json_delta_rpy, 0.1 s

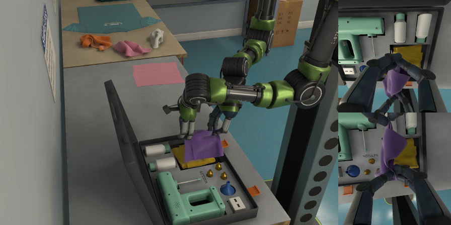R 393 123 157, 35 -9 -93, 5 -99 12, 0, tips 0 -10 144, 12 5 148, -12 10 146. L 509 136 160, 10 2 -99, -5 -100 -3, 0, tips 0 13 143, 12 6 143, -12 -2 144. Base. Camera 757 1035 884, -18 -81 -56, -98 21 0

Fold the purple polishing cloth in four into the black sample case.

{"right": {"position": {"x": 0.5, "y": -4.9, "z": -5.1}}, "left": {"position": {"x": -0.3, "y": -4.7, "z": -5.3}}}
